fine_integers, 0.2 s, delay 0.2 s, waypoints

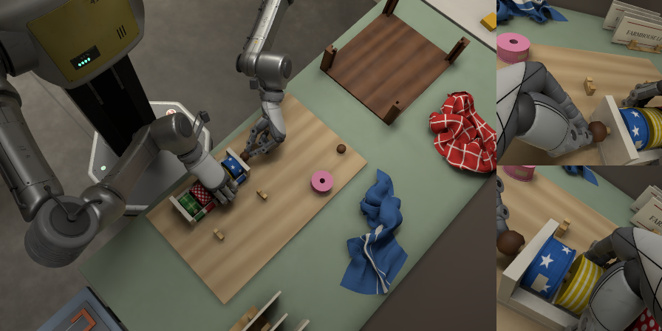R 495 25 29, 0 8 -100, 100 -1 0, 78, tips 11 4 134, 25 98 136, 6 99 135, -12 99 131. L 499 143 58, -11 -76 -64, -98 0 18, 0, tips 17 -43 135, 18 -57 136, 7 -47 77, -11 -43 69. Base. Camera 798 -164 1093, -25 24 -94, 69 72 0
49533,2483,2945,-21950,-21624,-868,7839,1089,359,13400,2463,9783,13558,635,9852,13540,-1165,9872,13123,49852,14255,5766,17241,-15813,6230,0,1723,-4287,13465,1768,-5741,13553,720,-4666,7690,-1055,-4345,6890,0,0,0

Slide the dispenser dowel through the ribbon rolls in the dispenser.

49413,2826,2792,-21805,-21607,-1086,6372,1088,5758,12200,2296,6583,13262,579,8166,13348,-1160,8988,13127,49814,12955,5798,17279,-15836,6192,0,1828,-5019,13167,1952,-4999,13318,716,-4658,7766,-1057,-4346,6880,-68,2,-2
